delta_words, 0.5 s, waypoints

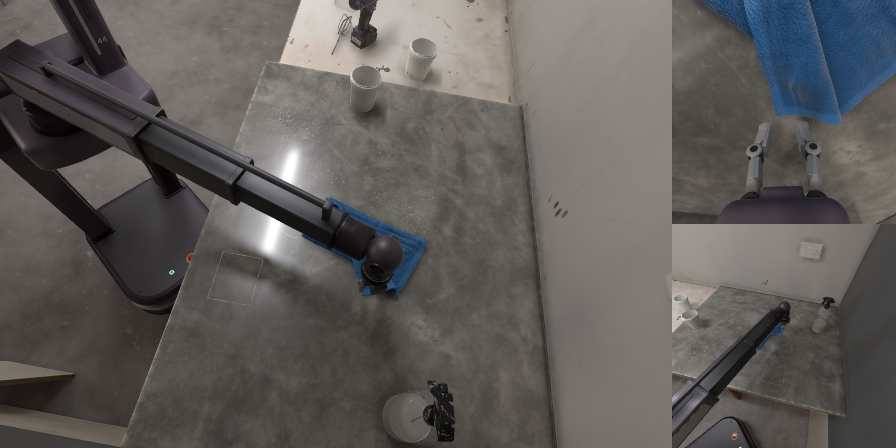R 147 857 288, 0 100 -1, 99 0 14, 26. Camera 1809, 7 88 47, 100 -8 0

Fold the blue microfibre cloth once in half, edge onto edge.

R down 38 tipaway 0
